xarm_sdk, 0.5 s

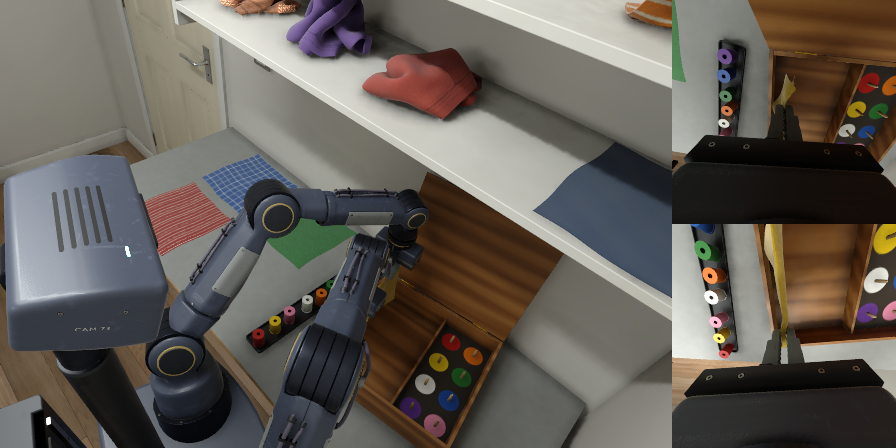R 438 122 982, 0 0 -100, 42 -91 0, 8. L 592 193 982, -1 -1 -100, 43 -90 0, 2. Base. Camera 61 -307 1835, 40 59 -70, 87 -48 10
right.set_servo_cartesian([438.0, 121.7, 982.0, -179.9, 0.1, 24.7])
right.set_gripper_position(63)
left.set_servo_cartesian([591.7, 193.5, 982.1, 179.9, 0.4, 25.2])
left.set_gripper_position(15)
base.move(0.0, 0.0, 0.0)

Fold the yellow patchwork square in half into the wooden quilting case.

right.set_servo_cartesian([436.2, 121.6, 944.5, -179.9, 0.2, 25.2])
right.set_gripper_position(45)
left.set_servo_cartesian([590.7, 192.9, 945.1, 179.8, 0.5, 25.6])
left.set_gripper_position(22)
base.move(0.1, -0.1, 0.0)
